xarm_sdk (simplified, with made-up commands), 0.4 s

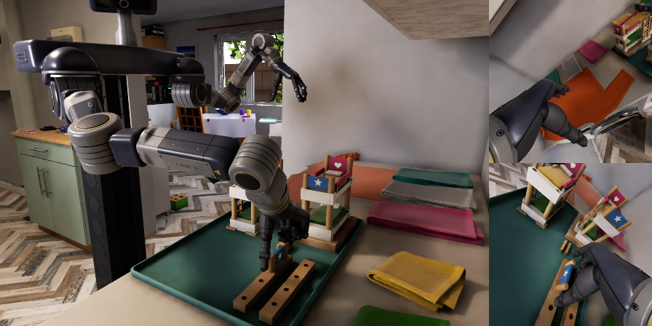R 630 -151 47, 0 0 -100, -1 100 0, 66, tips 15 -8 124, 15 102 125, 7 43 74, -10 40 66, -21 40 59. L 350 454 311, 0 0 -100, -100 0 0, 96, tips 15 12 123, 21 -106 124, 4 -106 125, -13 -107 122, -28 -104 102. Base. Camera 888 -669 374, -53 81 -25, 84 54 -1
right.set_servo_cartesian([629.9, -151.0, 47.2, 179.8, -0.2, -179.6])
right.set_gripper_position(584)
right.move_thumb(14.9, -8.3, 123.8)
right.move_index(14.7, 102.2, 124.8)
right.move_middle(6.6, 43.2, 73.8)
right.move_ring(-9.9, 40.4, 65.6)
right.move_little(-21.3, 39.5, 59.1)
left.set_servo_cartesian([350.1, 453.9, 311.0, 179.9, 0.0, -89.9])
left.set_gripper_position(850)
left.move_thumb(15.1, 12.0, 123.1)
left.move_index(21.1, -105.7, 124.2)
left.move_middle(4.0, -106.2, 125.3)
left.move_ring(-12.5, -106.9, 121.6)
left.move_little(-28.2, -104.4, 102.2)
base.move(0.0, 0.0, 0.0)

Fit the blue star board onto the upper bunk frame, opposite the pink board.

right.set_servo_cartesian([630.6, -151.0, 47.1, 179.9, -0.1, -179.7])
right.set_gripper_position(522)
right.move_thumb(14.9, -1.3, 124.8)
right.move_index(14.7, 96.2, 125.8)
right.move_middle(6.6, 44.0, 73.0)
right.move_ring(-10.0, 40.4, 65.8)
right.move_little(-20.9, 39.6, 59.1)
left.set_servo_cartesian([350.1, 453.8, 311.0, 179.9, 0.0, -89.9])
base.move(-0.1, 0.0, 0.0)
